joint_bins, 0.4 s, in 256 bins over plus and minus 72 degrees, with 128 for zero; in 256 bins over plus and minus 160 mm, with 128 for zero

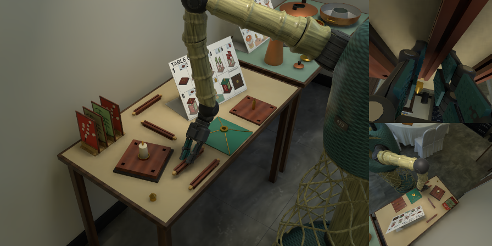R joints 117 31 -16 123 -54 45 -12, 557 -412 47, 55 30 -78, -47 88 1, 22. Torso joints 734. Base. Camera 1037 709 1222, -30 -72 -63, -92 39 -1

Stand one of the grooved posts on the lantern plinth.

143 139 130 135 146 120 156 0 128 128 128 128
